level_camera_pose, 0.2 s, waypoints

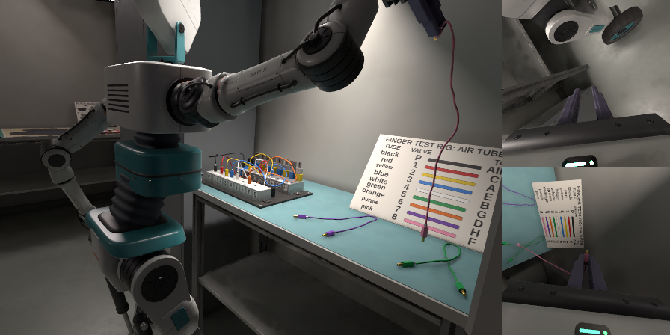R 399 -184 706, 72 60 36, 55 -80 23, 12. L -497 694 1165, 49 85 17, -82 52 -23, 30. Base. Camera 1207, 1 21 98, 100 -5 0
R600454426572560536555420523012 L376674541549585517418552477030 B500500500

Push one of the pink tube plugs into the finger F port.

R600454427572560536555420523000 L376674541550585517418553477030
